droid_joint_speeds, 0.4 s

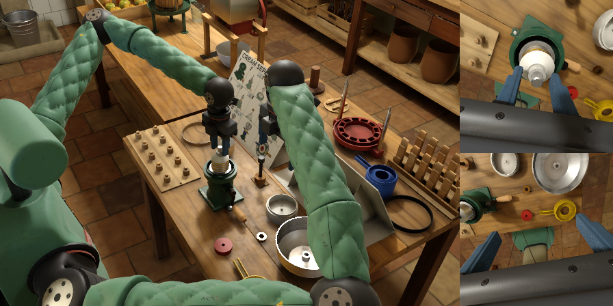R joints 120 47 -89 112 -62 103 -112, 634 -184 393, 0 0 -100, 0 -100 0, 110. L joints 120 40 -107 119 111 -81 86, 633 90 213, 0 0 -100, 19 -98 0, 40. Torso joints 467. Base. Camera 68 -828 1112, 42 64 -65, 84 -55 0

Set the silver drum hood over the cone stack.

[0.00, 0.00, 0.00, 0.00, 0.00, 0.00, 0.00, 0.00, 0.05, 0.06, 0.05, -0.10, 0.07, -0.12, -0.14, 0.64, 0.001, 0.000, 0.000, 0.000]
